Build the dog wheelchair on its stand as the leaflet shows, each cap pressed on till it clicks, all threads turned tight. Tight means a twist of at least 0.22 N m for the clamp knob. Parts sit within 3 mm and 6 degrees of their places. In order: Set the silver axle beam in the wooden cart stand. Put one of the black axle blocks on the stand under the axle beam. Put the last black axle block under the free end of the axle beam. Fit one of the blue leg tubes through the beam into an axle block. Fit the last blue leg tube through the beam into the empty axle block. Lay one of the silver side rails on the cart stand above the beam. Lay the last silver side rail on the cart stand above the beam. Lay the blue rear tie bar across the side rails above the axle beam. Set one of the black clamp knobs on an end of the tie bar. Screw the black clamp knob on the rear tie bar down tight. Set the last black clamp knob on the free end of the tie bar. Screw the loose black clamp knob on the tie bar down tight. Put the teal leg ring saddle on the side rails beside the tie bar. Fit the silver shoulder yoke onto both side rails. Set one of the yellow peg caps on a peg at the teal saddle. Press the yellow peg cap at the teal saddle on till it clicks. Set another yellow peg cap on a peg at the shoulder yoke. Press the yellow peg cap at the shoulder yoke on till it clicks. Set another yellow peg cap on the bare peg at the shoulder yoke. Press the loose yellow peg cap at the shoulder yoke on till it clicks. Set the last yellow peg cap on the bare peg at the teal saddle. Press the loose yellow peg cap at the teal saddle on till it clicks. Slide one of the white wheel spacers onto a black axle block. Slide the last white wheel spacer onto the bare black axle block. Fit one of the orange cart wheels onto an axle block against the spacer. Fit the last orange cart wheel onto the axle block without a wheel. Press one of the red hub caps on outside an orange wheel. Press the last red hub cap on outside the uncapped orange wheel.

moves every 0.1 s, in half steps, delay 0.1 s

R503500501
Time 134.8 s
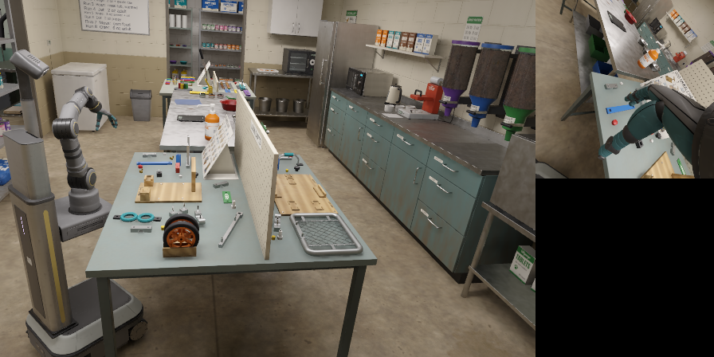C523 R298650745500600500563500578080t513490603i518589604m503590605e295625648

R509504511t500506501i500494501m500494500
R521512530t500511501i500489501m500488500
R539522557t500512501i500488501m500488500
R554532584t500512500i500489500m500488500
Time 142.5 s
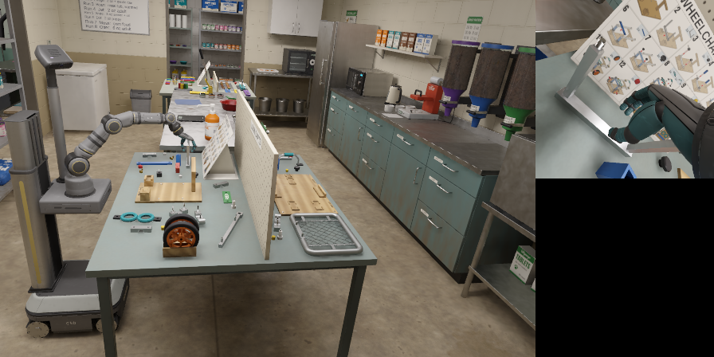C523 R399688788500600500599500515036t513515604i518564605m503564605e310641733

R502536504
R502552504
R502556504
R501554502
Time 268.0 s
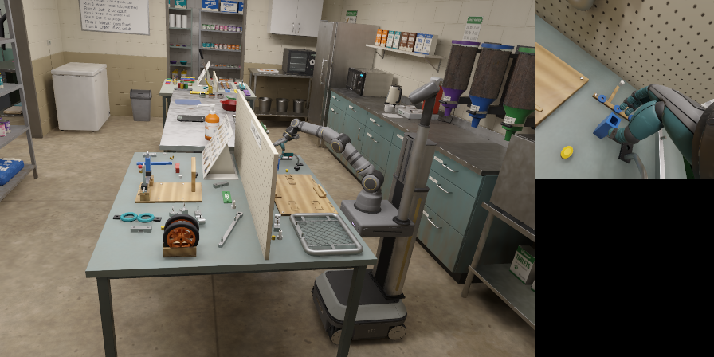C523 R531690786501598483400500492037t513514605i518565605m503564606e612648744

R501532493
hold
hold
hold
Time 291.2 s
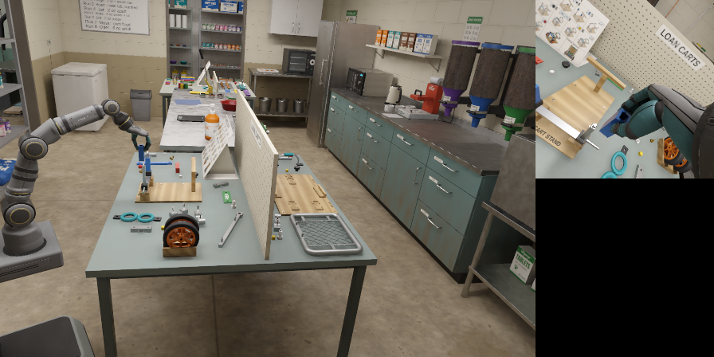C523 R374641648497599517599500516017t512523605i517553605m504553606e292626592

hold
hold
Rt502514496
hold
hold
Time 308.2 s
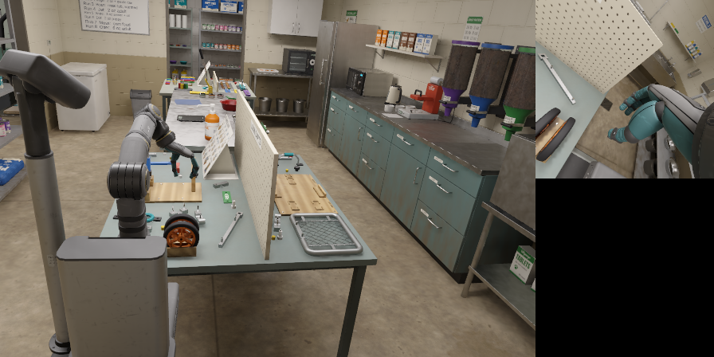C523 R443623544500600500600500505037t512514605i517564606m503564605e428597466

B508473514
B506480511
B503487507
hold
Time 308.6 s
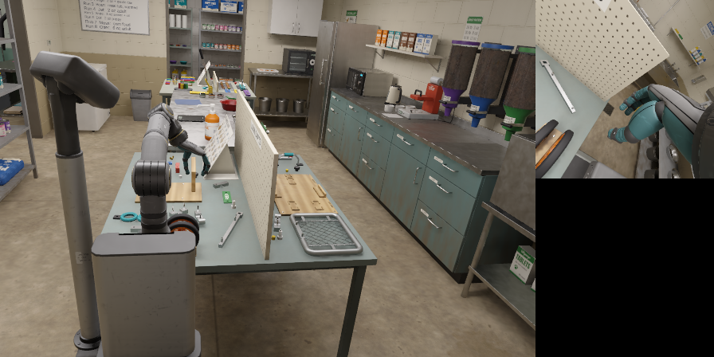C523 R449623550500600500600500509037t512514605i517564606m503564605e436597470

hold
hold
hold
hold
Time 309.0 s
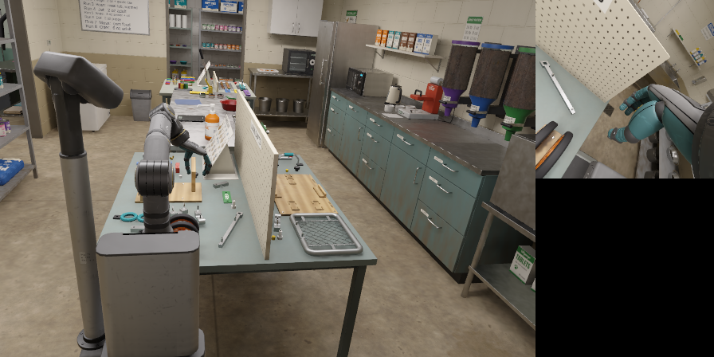C523 R449623549500600500600500509037t512514605i517564606m503564605e436597470

R510514520500502500500t500503500i500497500m500497500
R521530539500506500500t501507499m500498500
R537552567500512500500t500503500m500497500
R549568586500516500500t500501500
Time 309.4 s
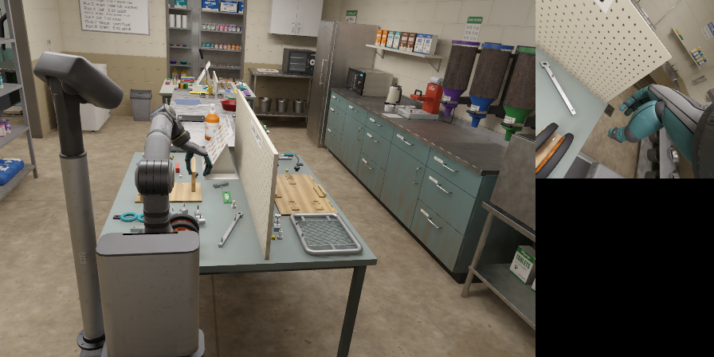C523 R451626553500600500600500507031t513518605i517562606m503562605e436596474

R557580600500518500500t500499500
R562586607500518500500
R563588610500518500500
R563590610502518499500
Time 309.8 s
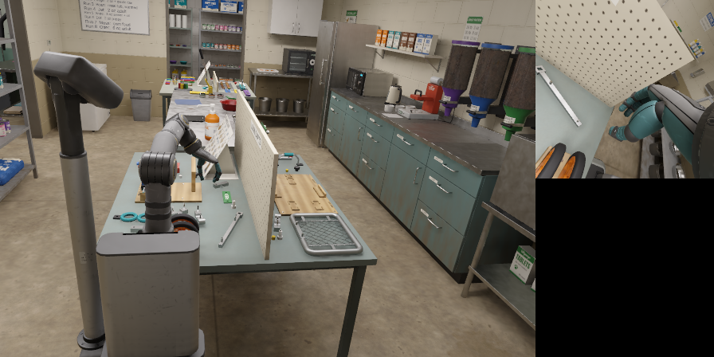C523 R460639569500600499600500497031t513518605i517561606m503561605e434597491

R563590610502520499500
R563592610502520499500
R562594608502520499500
R560600603502518499500
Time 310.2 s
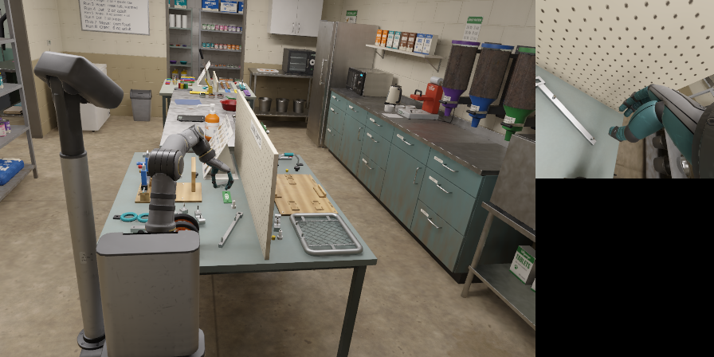C523 R470654587500600499599500486031t513518605i517561606m503561605e435605513

R548614584502514499500
R536628561502510499500
R519634535
R509630516
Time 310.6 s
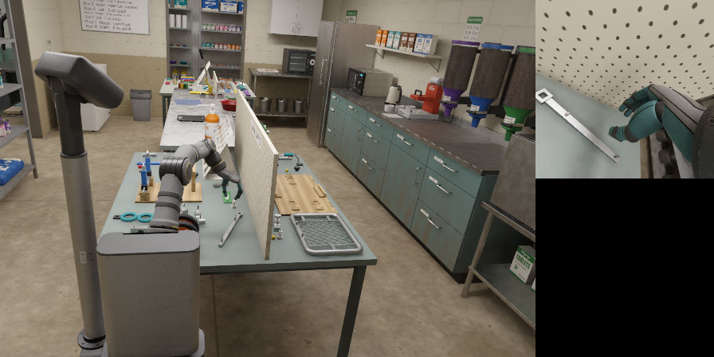C523 R477673600500600499598500478031t513518605i517561606m503561605e438617527

R504608505
R500580500
R500546500
R500522500
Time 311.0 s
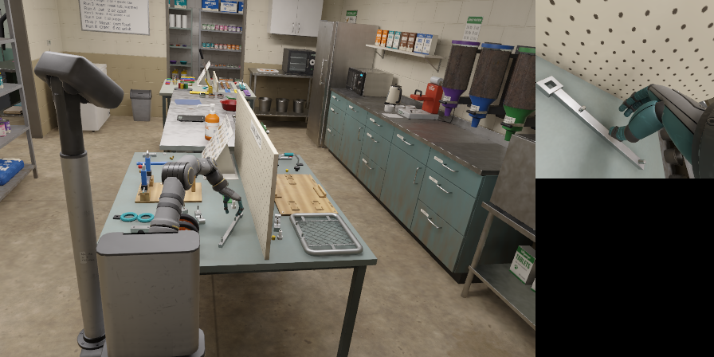C523 R478689601500600500597500478031t513518605i517561606m503561605e438621530

hold
hold
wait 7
R499498498
hold
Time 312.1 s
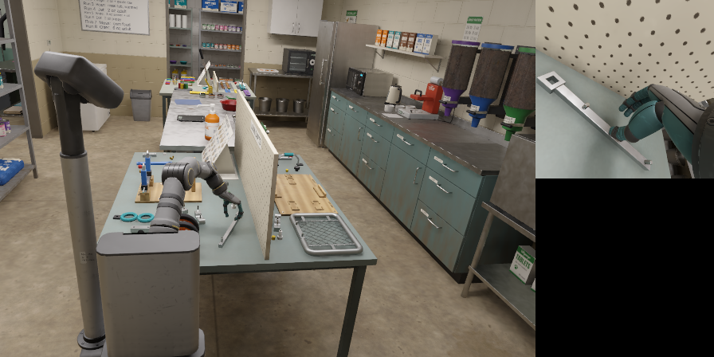C523 R478692601500600500597500478031t513518605i517561606m503561605e437621530

hold
hold
R500520500
R500542500
R500556500
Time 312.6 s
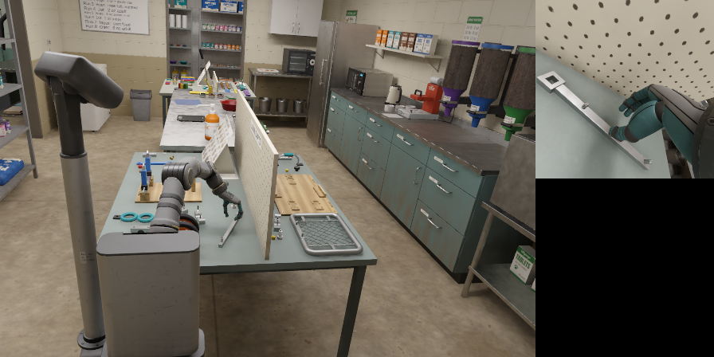C523 R478692601500600500597500478031t513518605i517561606m503561605e437621530

R501558502
R502554499
R501546502
R500532500
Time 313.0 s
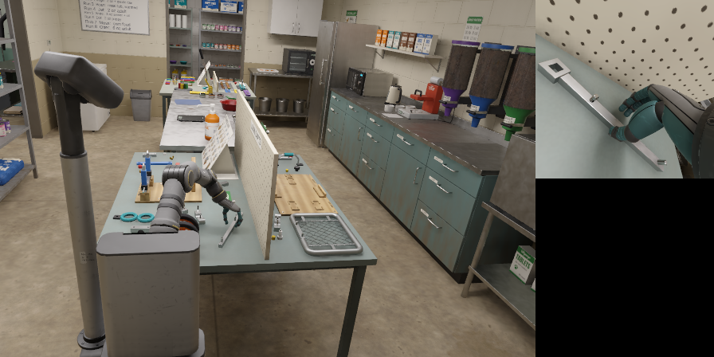C523 R478702601500600500597500478031t513518605i517561606m503561605e437625533

hold
hold
hold
hold
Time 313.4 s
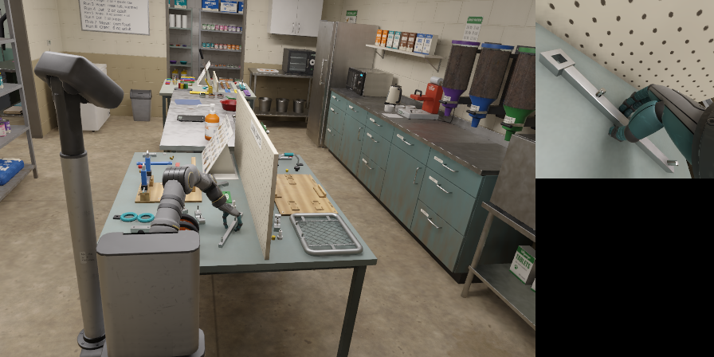C523 R478705601500600500597500478031t513518605i517561606m503561605e437626534

Rt500505500i500494500m500495500
hold
Rt500505500i500493500m500495500
Rt500505500i500493500m500494500
Rt500504500i500493500m500495500
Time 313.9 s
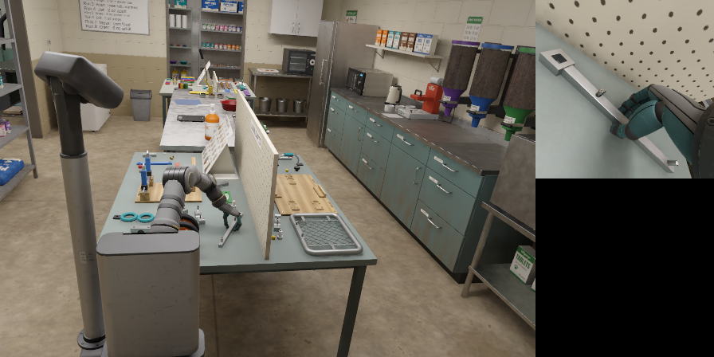C523 R478705601500600500597500478018t513523605i517553606m503554606e437626534

Rt500504500i500493500m500494500
Rt499500500i500498500m500494500
Ri500499499m500496500
Rt500507498i500494498m500499499
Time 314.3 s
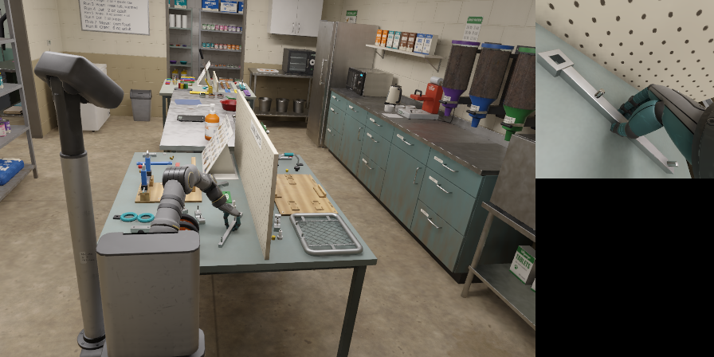C523 R478705601500600500597500478014t512523605i518549606m503549606e437626534

Rt501513496i500491497m500499498
Rt502516495i500490497m501497498
hold
Rt501514496
Rm500496498
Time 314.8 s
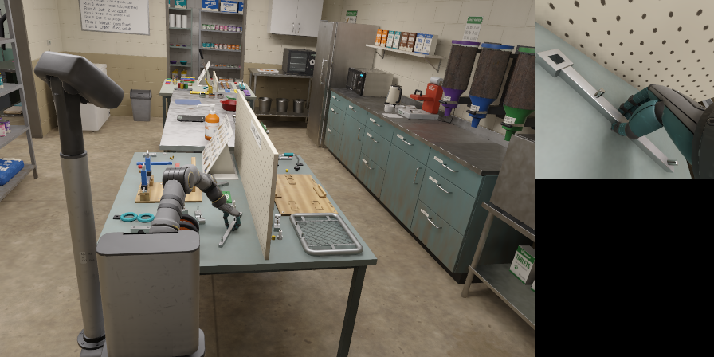C523 R478705601500600500597500478011t513525604i519549606m504550605e437626534

Ri498490496
hold
hold
R502476499
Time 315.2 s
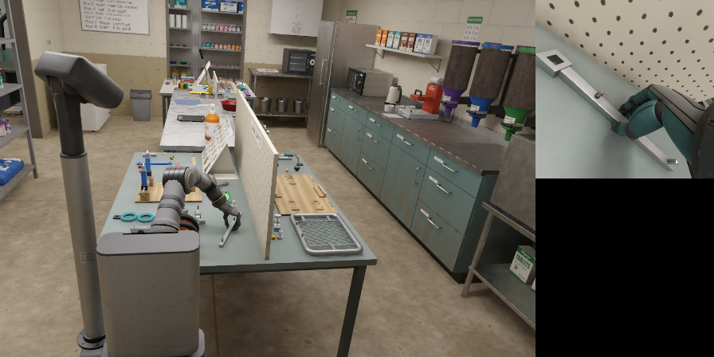C523 R478705601500600500597500478011t512525605i517548606m504550605e437626534

R502450499
R502422499
R500402500
R500380500e506466474
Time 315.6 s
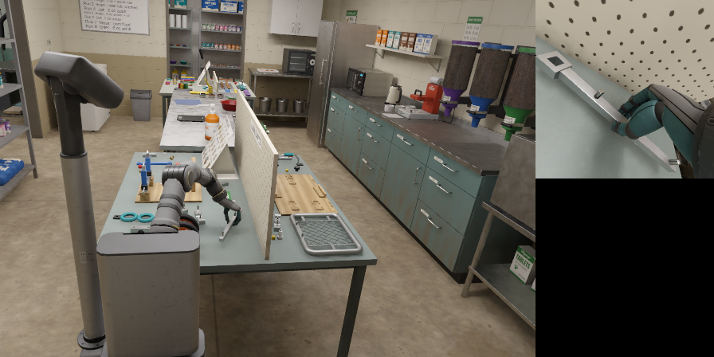C523 R478695601500600500597500478011t512525604i517548606m504550605e437622531

R497364499e508466473
R491356493
R482364488500494500500
R471394482500470500500t503514496
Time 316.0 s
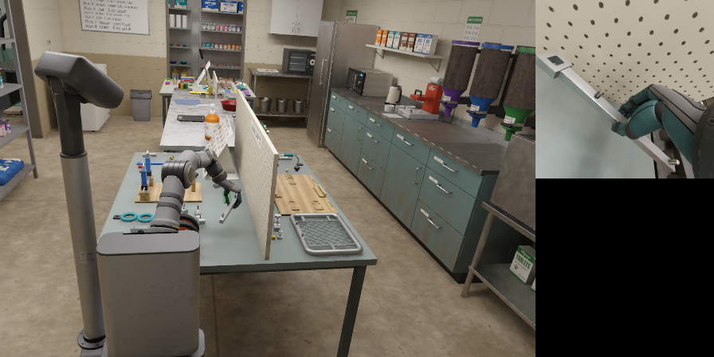C523 R477673600500600500598500478011t512525604i517548606m504550605e438616526

R461428475498446501500
R452458468498428501500
R444474465500422500500
R438482461500418500500
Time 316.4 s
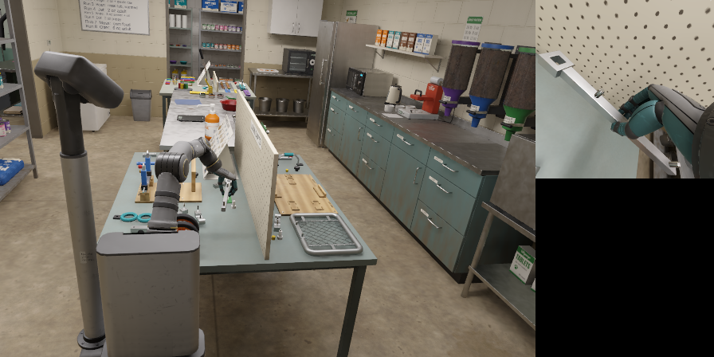C523 R470663596500600500599500513011t513525605i517549606m504549605e436605512

R436486460500418500500
R436488460500418500500
R434488460500418500500
R436488460500418500500
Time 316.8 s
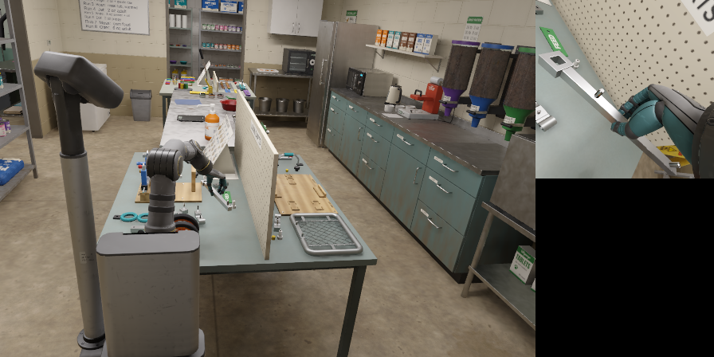C523 R460661590500600500586500551011t513525605i517549606m504549605e435599499

R436486460500418500500
R436486460500420500500
R436486460498420501500
R434486460498418501500
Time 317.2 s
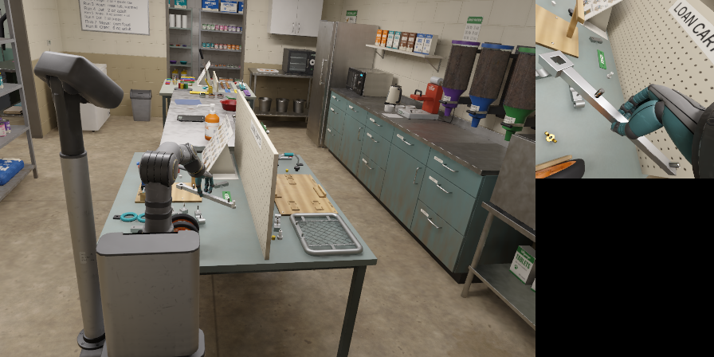C523 R448659582500600500549500587011t513525605i517549606m504549605e435596481

R436488461500418500500
R435486462500418500500
R436488461500418500500
R434486460500418500500
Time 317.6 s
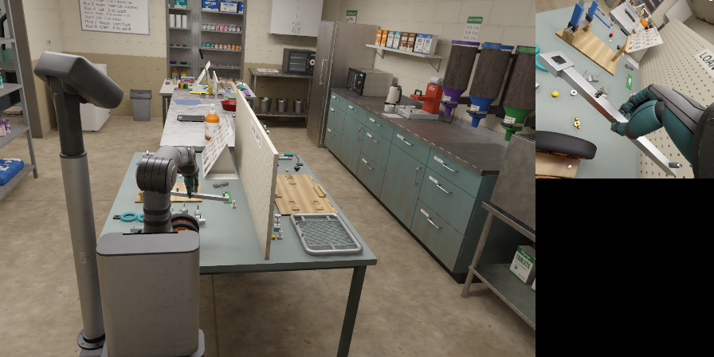C523 R437657575500600500505500600011t513525605i517549606m504549605e437596472

R434488460498416501500
R434486460498416501500
R436488461498416501500
R436486461500418500500
